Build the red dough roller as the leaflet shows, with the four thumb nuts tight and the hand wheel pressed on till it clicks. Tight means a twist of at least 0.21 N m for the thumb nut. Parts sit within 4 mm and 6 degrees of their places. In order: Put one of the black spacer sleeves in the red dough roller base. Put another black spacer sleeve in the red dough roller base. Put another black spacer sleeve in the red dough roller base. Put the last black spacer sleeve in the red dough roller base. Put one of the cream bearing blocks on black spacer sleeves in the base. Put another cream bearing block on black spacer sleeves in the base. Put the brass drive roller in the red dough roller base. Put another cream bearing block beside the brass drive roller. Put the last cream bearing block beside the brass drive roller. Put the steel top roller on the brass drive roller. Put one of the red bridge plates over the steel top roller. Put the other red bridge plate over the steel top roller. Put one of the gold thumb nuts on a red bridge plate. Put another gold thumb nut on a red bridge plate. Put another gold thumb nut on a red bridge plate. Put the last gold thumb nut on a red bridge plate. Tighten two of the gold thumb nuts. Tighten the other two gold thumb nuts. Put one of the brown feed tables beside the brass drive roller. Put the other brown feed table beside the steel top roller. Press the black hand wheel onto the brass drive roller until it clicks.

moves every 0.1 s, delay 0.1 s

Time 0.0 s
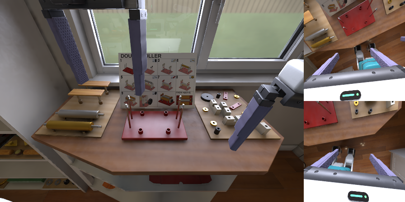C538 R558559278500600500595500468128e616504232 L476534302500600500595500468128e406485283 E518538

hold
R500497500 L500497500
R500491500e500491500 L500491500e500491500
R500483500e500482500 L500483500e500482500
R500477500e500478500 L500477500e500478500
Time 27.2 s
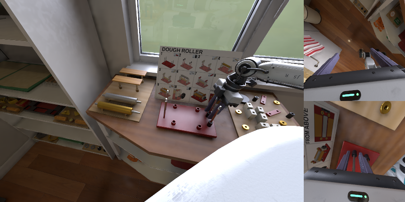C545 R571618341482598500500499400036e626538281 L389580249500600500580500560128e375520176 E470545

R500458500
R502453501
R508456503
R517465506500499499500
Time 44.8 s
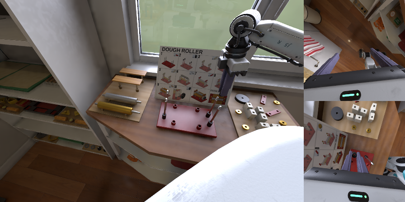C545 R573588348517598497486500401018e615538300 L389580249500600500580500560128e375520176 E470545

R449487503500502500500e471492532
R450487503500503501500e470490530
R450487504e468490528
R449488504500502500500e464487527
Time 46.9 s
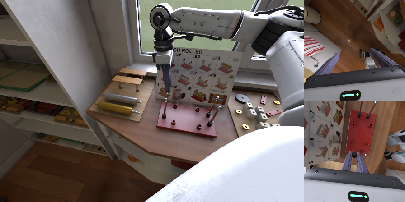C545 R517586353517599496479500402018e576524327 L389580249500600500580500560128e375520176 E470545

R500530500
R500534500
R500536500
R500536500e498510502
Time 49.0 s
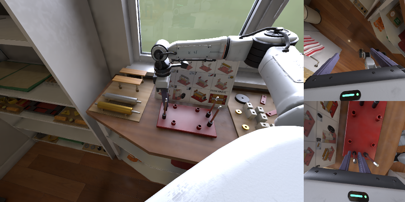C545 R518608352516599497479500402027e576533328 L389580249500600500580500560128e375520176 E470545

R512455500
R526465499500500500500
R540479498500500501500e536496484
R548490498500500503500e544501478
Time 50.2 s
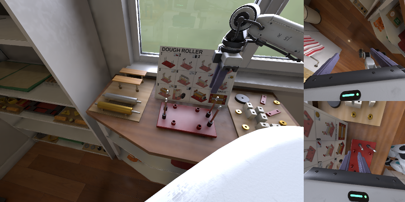C545 R573586350501600500479500402027e619538295 L389580249500600500580500560128e375520176 E470545

R550497498501500503500
R550496498501500503500
R550496498501500504500e509513478
R551497498501501504500e507511481
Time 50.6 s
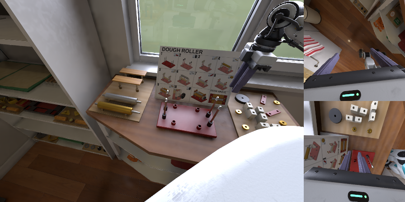C545 R593584349495600501478500402027e624543285 L389580249500600500580500560128e375520176 E470545

R551499498501501504500e507502481
R549504498501500503500e507494481
R548511499501500503500e506490484
R543521500501500503500e505490486
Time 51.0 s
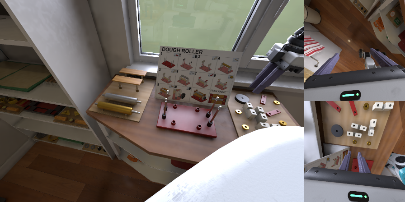C545 R615585348488599503478500402027e627544277 L389580249500600500580500560128e375520176 E470545

R536532499501500503500e503497489
R524540499501501502500e502503492
R512543500501501501500
R505540500
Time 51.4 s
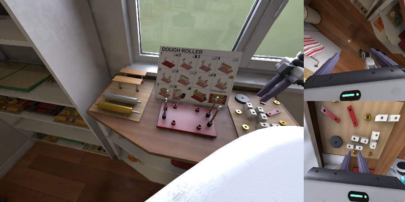C545 R628600348483599503477499403027e628543272 L388580249500600500580500560128e375521176 E470545

R502531500
R500519500
R500508500
hold
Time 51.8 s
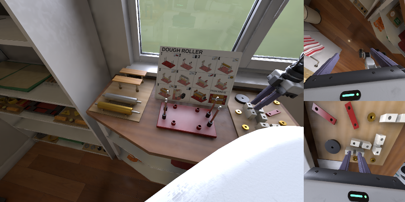C545 R629612348483599504477500403027e629543271 L389580249500600500580500560128e375520176 E470545

hold
R499500500500500500540
R500500500500500500540
R500500500500500500540
R500500500500500500540
R500500500500500500540
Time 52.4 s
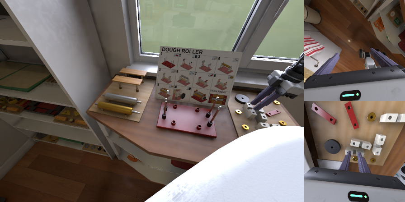C545 R629612348484599504477500403044e629543271 L389580249500600500580500560128e375520176 E470545

R500500500500500500540
R500500500500500500533
hold
hold
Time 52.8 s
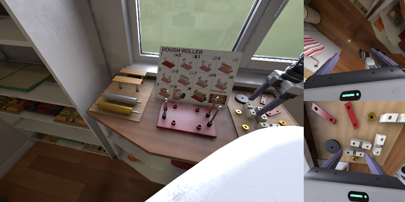C545 R629612348484599504477500403100e629543271 L389580249500600500580500560128e375520176 E470545

hold
R499501500
R498510500
R496520500
R496522500e499506500
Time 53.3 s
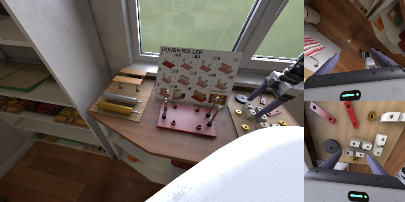C545 R628616348483599504477500403100e629543271 L389580249500600500580500560128e375520176 E470545

R497518500e500504501
R499510500e500500501
hold
hold
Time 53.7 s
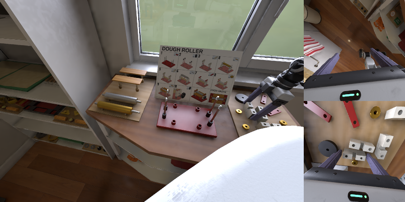C545 R627621348483599504477500403100e629544271 L388580249500600500580500560128e375520176 E470545

hold
R500500500500500500460
R500500500500500500460
R500500500500500500460
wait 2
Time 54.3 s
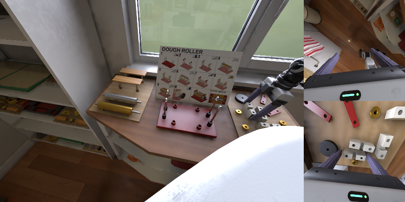C545 R627621348483599504477500403097e629544271 L389580249500600500580500560128e375520176 E470545

R500500500500500500460
R499498500500500500490
R495487499500500500490
R489475497500500500490
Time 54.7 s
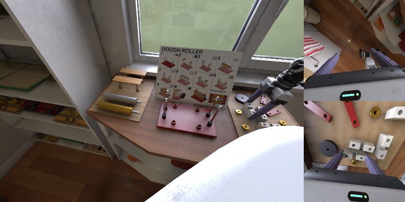C545 R627620347483599504477500403083e629544271 L389580249500600500580500560128e375520176 E470545

R478469494
R468469493e502500490
R463471491500499501500e501502494
R460473490e500503497
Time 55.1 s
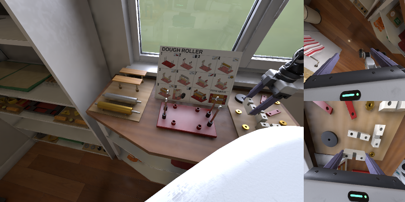C545 R618608345484599504477501403083e629543267 L389579249500600500580500560128e375520176 E470545

R459474490
R459475490
R458475491
R458475491
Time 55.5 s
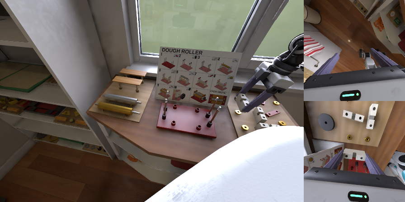C545 R601598341484599505478501402083e629544266 L389581249500600500580500560128e375521176 E470545

R459475490499499501500e497500515
R459476490e496501518
R461479491
R464484492500499500500
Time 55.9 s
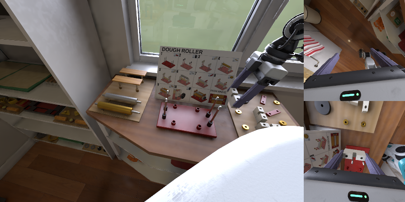C545 R580585337483599504478500402083e628542274 L388580249500600500580500560128e375520176 E470545

R472493493
R480500495
R490501498
R497501499
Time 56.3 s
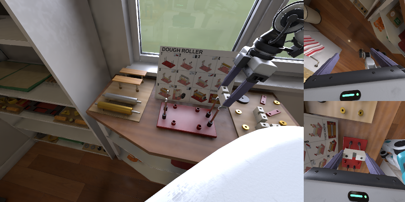C545 R570582334484599504479500402083e627541278 L389580249500600500580500560128e375520176 E470545

hold
hold
R500502501
R500505501500501500500
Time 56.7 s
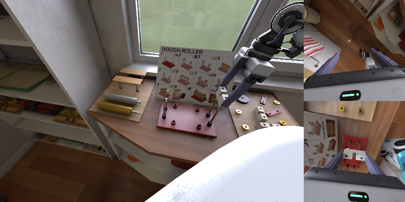C545 R569583334483598504479500402083e627541278 L389580249500600500580500560128e375520176 E470545

R500508501
R500511500
R500518500
R500525500
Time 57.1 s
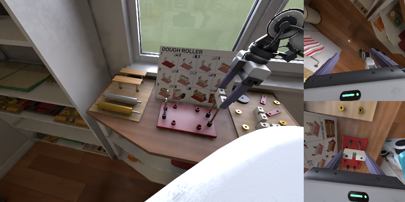C545 R569587334483599504478500402083e627541276 L389580249500600500580500560128e375520176 E470545

R500532500
R500535500500500500500e500502496
R500534500
R500531500
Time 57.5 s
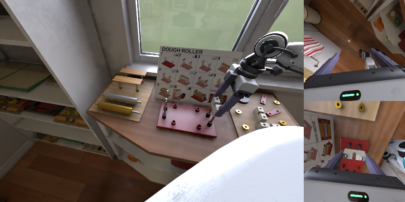C545 R569600334483599503479499402083e628541275 L389580249500600500580500560128e375520176 E470545

R500525500
R500518500
R500509500
hold
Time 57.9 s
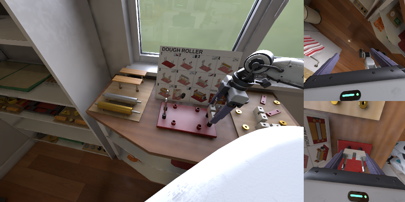C545 R569612334483599503479500402083e628541274 L389580249500600500580500560128e375520176 E470545

hold
R500500500500500500510
R500500500500500500508
hold
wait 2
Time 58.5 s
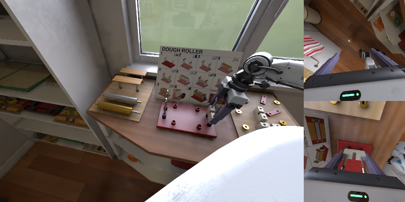C545 R569612334483599504479500402093e628541274 L389580249500600500580500560128e375520176 E470545

hold
R500497500
R500484500
R501468500
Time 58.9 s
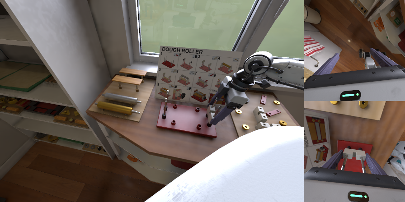C545 R569610334483599503479500402091e628541274 L389580249500600500580500560128e375520176 E470545

R504458499e499503501
R511457500499503499500e501505499
R527472501499513498500e502505491
R543490501499522498500
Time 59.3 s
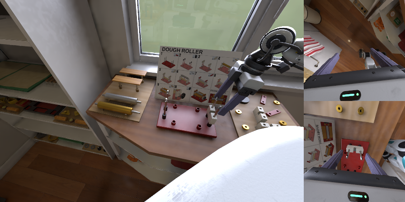C545 R573593334484599504474500403091e628542274 L389580249500600500580500560128e375520176 E470545

R548501501498528498500
R546504500498531497500
R544506501498532497500
R544506501498532497500e501501487
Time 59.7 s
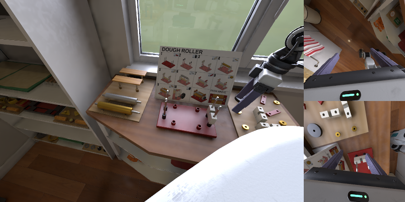C545 R595594335491599508431499427091e630542262 L389580249500600500580500560128e375520176 E470545

R544507500497532497500e501502489
R544508501497532497500e501499491
R543510502497532498500e500499496
R542512503497532498500
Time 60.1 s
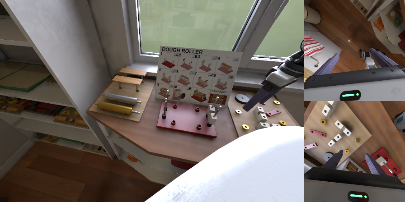C545 R612597335497600506407499463091e630543259 L389580249500600500580500560128e375521176 E470545

R540516504497532499500
R538519506497531499500
R532519508498527499500e499502511
R525520509498522499500
